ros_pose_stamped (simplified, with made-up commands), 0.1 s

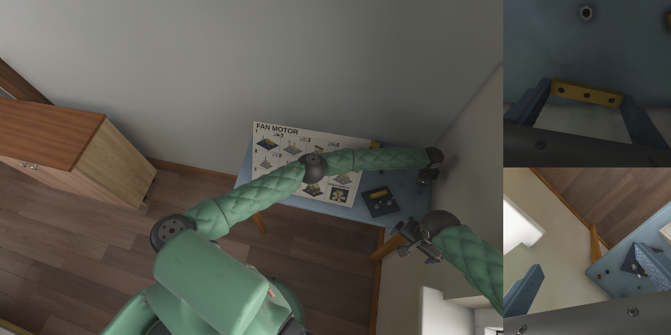R 547 -314 350, 0 0 -100, 11 99 0, 110. L 965 -270 41, 4 -20 -98, 98 19 0, 83. Base. Camera 164 -169 1296, 27 41 -87, 65 -75 -15
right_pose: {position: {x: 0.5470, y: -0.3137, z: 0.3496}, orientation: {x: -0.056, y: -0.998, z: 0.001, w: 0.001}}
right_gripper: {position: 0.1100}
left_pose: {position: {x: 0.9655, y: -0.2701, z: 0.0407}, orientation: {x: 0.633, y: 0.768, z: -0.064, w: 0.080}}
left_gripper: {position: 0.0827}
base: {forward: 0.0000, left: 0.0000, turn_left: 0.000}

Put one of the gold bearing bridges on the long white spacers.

right_pose: {position: {x: 0.5468, y: -0.3128, z: 0.3497}, orientation: {x: -0.056, y: -0.998, z: 0.001, w: 0.001}}
left_pose: {position: {x: 0.9465, y: -0.2600, z: 0.0853}, orientation: {x: 0.687, y: 0.718, z: -0.073, w: 0.077}}
left_gripper: {position: 0.0782}
base: {forward: 0.0000, left: -0.0001, turn_left: -0.001}
